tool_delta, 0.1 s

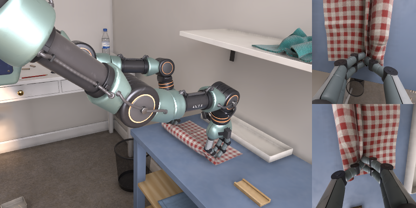R 221 506 792, 8 96 26, 84 -20 50, 0, tips 0 -8 146, 12 3 147, -12 4 147. L 85 506 1000, 21 98 -7, -82 13 -55, 0, tips 0 8 146, 12 -4 148, -12 -5 146. Base. Camera 529, 1 39 92, 100 -3 0

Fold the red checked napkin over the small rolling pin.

R500505499500500500514t500490499i500514499m500513499 L501496498500500500524t500515500i500483499m500483500 B500500500
